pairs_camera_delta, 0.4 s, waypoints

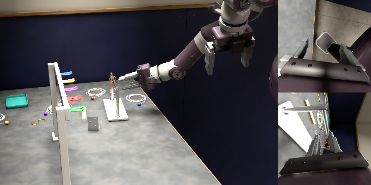R -63 -38 1534, -94 24 23, -31 -87 -39, 28. L 242 -76 1047, 6 69 72, 97 -21 12, 94. Base. Camera 1532, -1 -94 -35

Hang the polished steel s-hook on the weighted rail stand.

R: position x=+21 y=+0 z=-2 rotation rx=-0.2 ry=-0.3 rz=-0.4 grip=+2 | L: position x=+0 y=+0 z=+0 | base forward=-1 left=+0 turn_left=+0.0
